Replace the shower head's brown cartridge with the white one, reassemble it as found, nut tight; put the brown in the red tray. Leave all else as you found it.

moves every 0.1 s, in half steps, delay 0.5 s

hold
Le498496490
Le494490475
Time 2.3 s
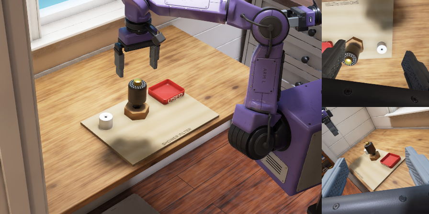C536 R599698647402510486489526596094e732704628 L493702568500600500412500452094e575653550

Le491486461
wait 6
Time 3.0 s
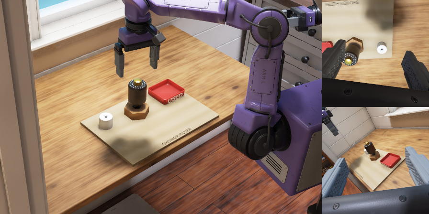C536 R599698647402510486489526596094e732704628 L493702568500600500412500452094e574651547

hold
B494500500
B480500500
B464500500
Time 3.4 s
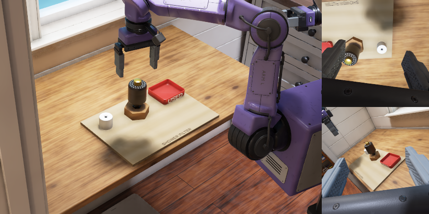C536 R599698647402510486489526596094e732704628 L493702568500600500412500452094e574651545

B457500500
B461500500
B476500500
hold
hold
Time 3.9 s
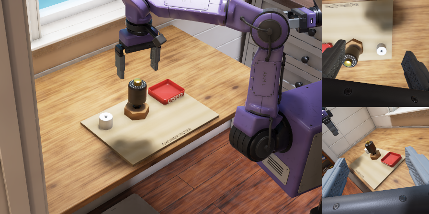C536 R601699644402511486489527596094e734704626 L495702565500600499412500452094e575651543

hold
hold
hold
hold
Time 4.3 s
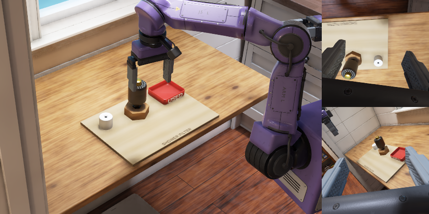C536 R609697629401510486489525596094e741704613 L503701551499600501412500452094e582651530

hold
hold
hold
hold
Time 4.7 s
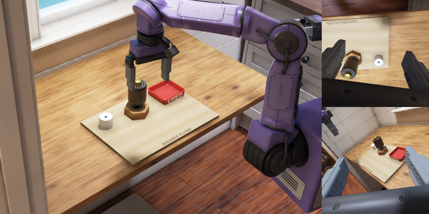C536 R608698631402510486489526596094e741704613 L502702553500600500412500452094e582651530

hold
L497506509498506498500
L492518524493516497500e478500504
L486534547487534494500e457502507
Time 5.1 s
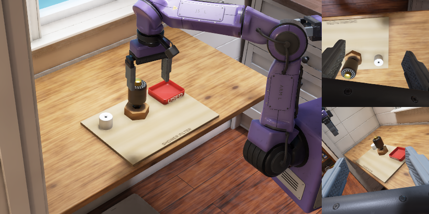C536 R607698632402510486489526596094e741704613 L502702553500600500412500452094e582651530

L480550572481552493500e435506509
L476564597480568491500e415512514
L476572620485580492500e399520515
L479572636492588491500e391526515
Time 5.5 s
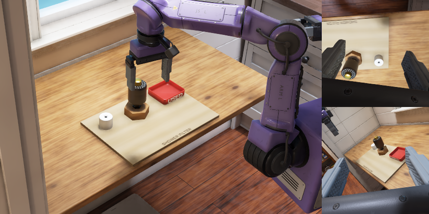C536 R608698631402510486489526596094e741704613 L501703554501600499411500455094e581651530

L484564643501590494500e388534511
L487550640511584494500e392540506
L487534628520572497500e403542500
L486520608524558498500e416540498
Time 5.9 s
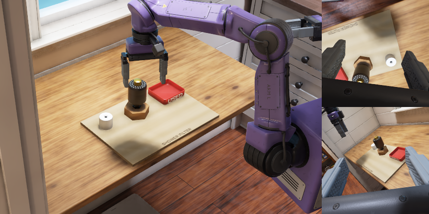C536 R608698631402510486489526596094e741704613 L498710565503599488402501482094e573652532

L486508584522544498500e434534495
L487502557518530501500e454526494
L491498532512516500500e473514495
L496498515
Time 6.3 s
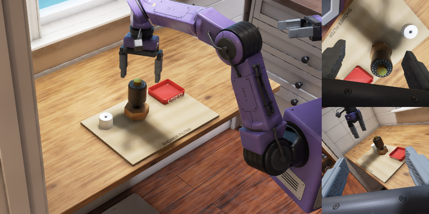C536 R608698632402510486489526596094e741704613 L496721588501599487405505531094e554657534

hold
hold
hold
hold
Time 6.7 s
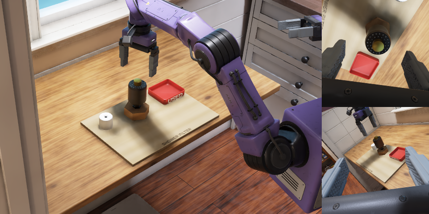C536 R607698631402510486489526596094e741704613 L493723602500600499416501555094e541664534

L501536504500500500460
L503570506500500502460
L503584506500500502460
L501566504500500502488
L500542502
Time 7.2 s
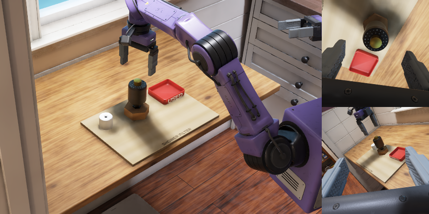C536 R608698631402510486489526596094e741704613 L493722603500600500417500555094e541664534

L500526500
hold
hold
hold
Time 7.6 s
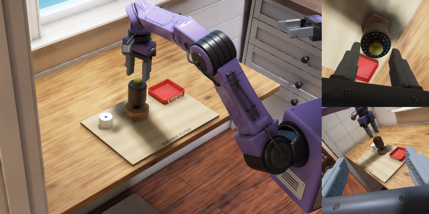C536 R607698632402510486489526596094e741704613 L494732604499600500417500555046e540665535

L500500500500500500467
hold
hold
hold
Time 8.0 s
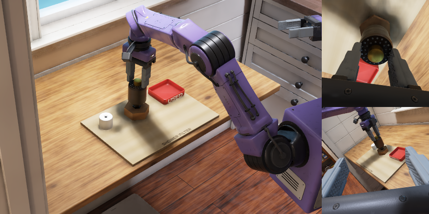C536 R608698631402510486489526596094e741704613 L494737604499600500417499555046e539665535

hold
hold
L500500500500454500500
L500500500502408500500
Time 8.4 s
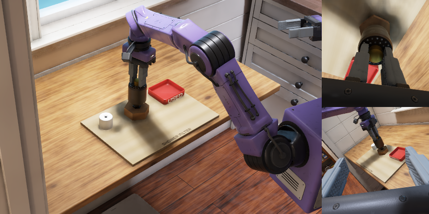C536 R608698631402510486489526596094e741704613 L494737604499600500417500555024e539665535

L500500500502368500500
L500500500500358500500
L500500500500356500500
L500500500500356500500
L500500500500354500500
L500500500500354500500
L500500500500356500500
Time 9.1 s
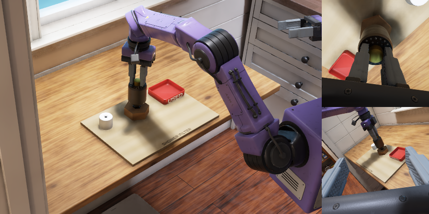C536 R607698631402510486489526596094e741703613 L494737604500600500402500518024e543664538

L500500500500356500500
L500500500502356500500
L500500500502354500500
L500500500500354500500
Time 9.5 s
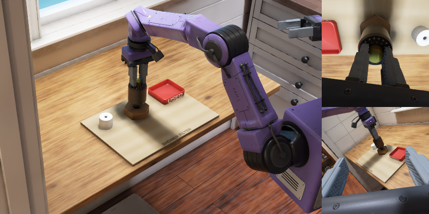C536 R607698631402510486489526596094e741703613 L494737604500600500420500440024e549664543

L500500500500356500500
L500502500500356500500
L500502500500364502500
L500502500500402502500
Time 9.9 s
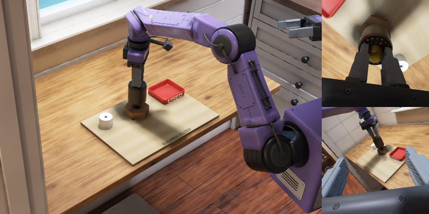C536 R607698631402510486489526596094e741703613 L494737604500600500491500400024e554665549

L500502500500446500500
hold
hold
hold
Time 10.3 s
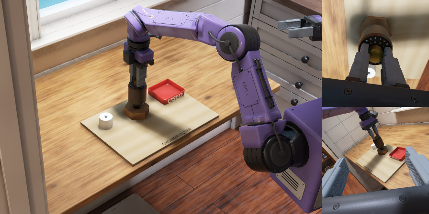C536 R607698631402510486489526596094e741703613 L494737604500600500568500427024e558667553

hold
L500502500500502500510
L500502500500512500500e505502503
L500502500500546500500
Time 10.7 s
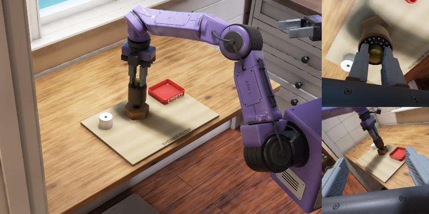C536 R608698631402510486489526596094e741703613 L494737604500600500593500463024e560668554

L500500500500584502500
L500498500500614500500
L500498498500628500500
L500498498500634500500
L500500500500634500500
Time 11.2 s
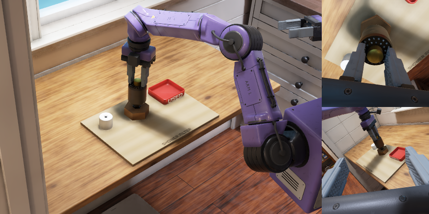C536 R608698631402510486489526596094e741704613 L494737604500600500592500462034e560668554

L500500500500634500500
L500498500500634500500e478494477
L500498500500634500500
L500500500500634502500
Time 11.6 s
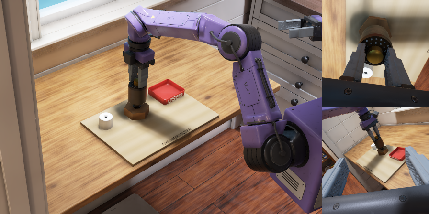C536 R608698631402510486489526596094e741704613 L494737604500600500550500414034e557666551

L500500500500634500500
L500500500500634500500
L500500500500634500500
L500500500500634502500
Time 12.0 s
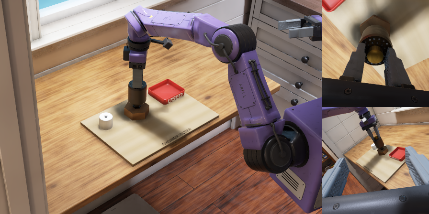C536 R608698632402510486489526596094e741704613 L494737604500600500485500401034e554665548

L500500500500634502500
L500500500500634500500
L500500500498636500500
L500500500500634500500
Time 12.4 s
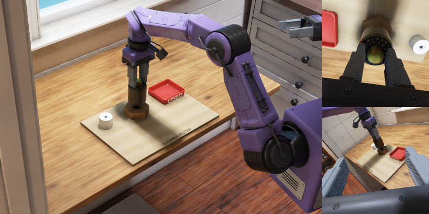C536 R608698631402510486489526596094e741704613 L494737604500600500420500440034e549664543

L500500498500634500500
L500500500500634500500
L500500500500634500500
L500500500500634502500
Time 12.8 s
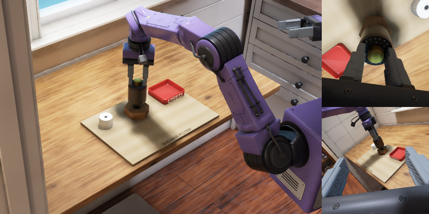C536 R608698631402510486489526596094e741704613 L494737604500600500401500513034e543664538

L500500500500634500500
L500500500500634500500
L500500500500634500500
L500500500500634500500
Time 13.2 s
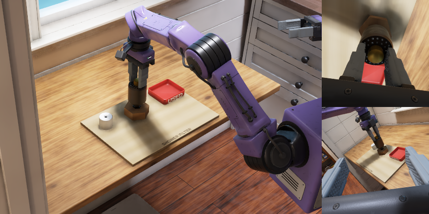C536 R608698631402510486489526596094e741704613 L494737604500600500447500585034e535668532

L500500500500634500500
L500500500500626500500
L500500500500590500500
L500500498500550500500
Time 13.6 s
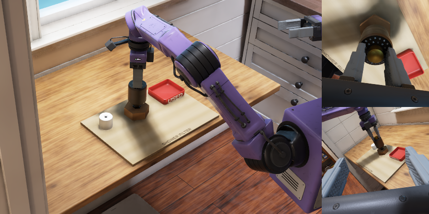C536 R608698631402510486489526596094e741704613 L494737604500600500522500598034e528672528

hold
hold
hold
L500500500500496500479
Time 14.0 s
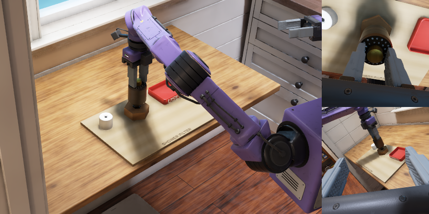C536 R608698631402510486489526596094e741704613 L494737604500600500578500563034e524675526

L500500500500488500500
L500500500500450500500
L500500500500410500500
L500500500500376500500
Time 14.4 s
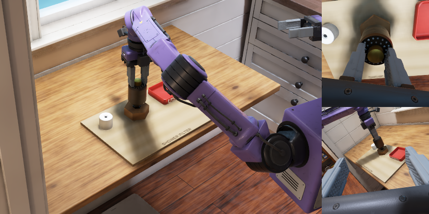C536 R608698631402510486489526596094e741704613 L494737604500600500590500544034e523677525

L500500500500362500500
L500500500500356500500
L500500500500354500500
L500500500500354500500
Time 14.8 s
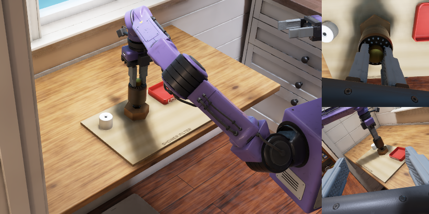C536 R608698631402510486489526596094e741704613 L494737604500600500586500551024e524676526

L500498500500356500500
L500498500500356500500
L500498500500356500500
L500498500498356500500
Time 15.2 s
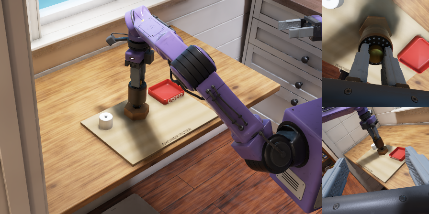C536 R608698631402510486489526596094e741704613 L494737604500600500529500596024e529671529

L500498500498356500500
L500498498498356500500
L500498498498356500500
L500498498500354500500
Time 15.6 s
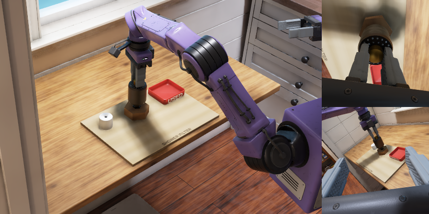C536 R607698631402510486489526596094e741704613 L494737604500600500448500585024e536667533

L500498498500354500500
L500498500500356500500
L500498500500356500500
L500496500500356500500
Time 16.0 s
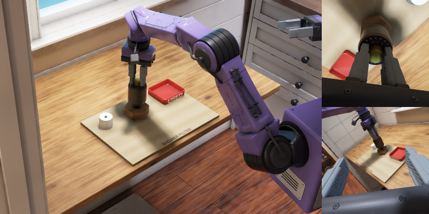C536 R607698632402510486489526596094e741704613 L494737604500600500400500508024e545664540

L500496500500354500500
L502496500500356500500
L502496500500356500500
L502496500500356500500
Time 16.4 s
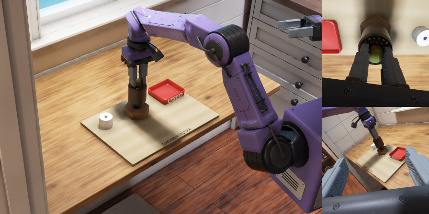C536 R607698632402510486489526596094e741704613 L494737604500600501421500439024e550664544

L500496500500354500500
L500496500500354500500
L500496500500356500500
L500496500500356502500
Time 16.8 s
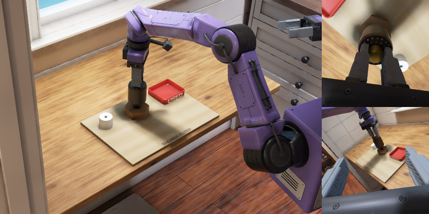C536 R607698632402510486489526596094e741704613 L493737604500600500492500400024e555665549

L500496500500364502500
L500496500500402502500
L500496500500446502500
hold
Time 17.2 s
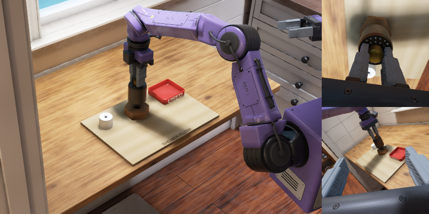C536 R607698632402510486489526596094e741704613 L493737604500600500568500427024e558667553

hold
hold
L500496500500502500510
L500496500500512500500e505502503
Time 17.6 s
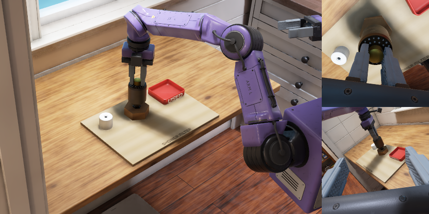C536 R607698632402510486489526596094e741704613 L494737604500600500600500499024e561669556

L500496498500548500500
L502500498500590500500
L500502498500624500500
L500502500500640500500
